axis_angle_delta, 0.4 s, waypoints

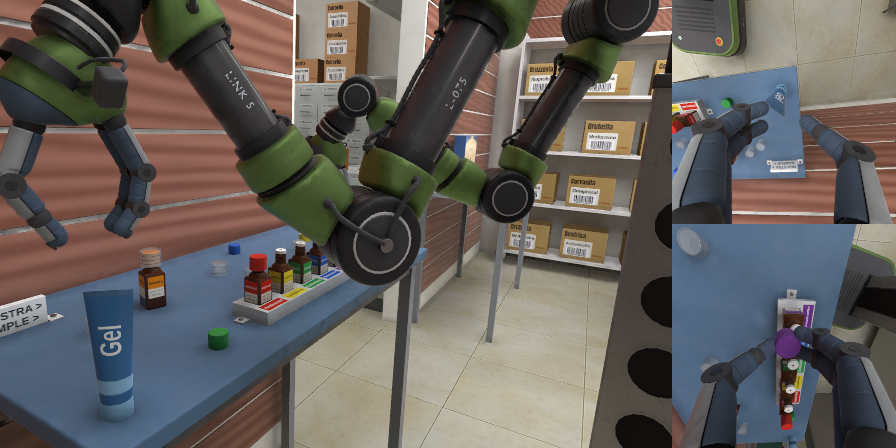R 463 117 922, -5 -2 -100, -93 -36 5, 17, tips 0 -16 144, 12 19 146, -12 18 146. L 265 628 998, 0 -7 -100, 1 100 -7, 34, tips 0 26 146, 12 -25 147, -12 -25 147. Base. Camera -155 765 1091, 66 -72 -22, -73 -68 4

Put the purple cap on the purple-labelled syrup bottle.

right position: -1.6 -0.5 -1.3; rotation: 0.02 0.06 1.00 7.5; gripper: 0.2; thumb: 0.0 1.7 -0.7; index: 0.0 -1.6 -0.6; middle: 0.0 -1.4 -0.5
left position: 0.0 0.0 0.0; gripper: 3.4; thumb: 0.0 0.0 0.0; index: 0.0 0.0 0.0; middle: 0.0 0.0 0.0
base: 0.0 0.0 0.0
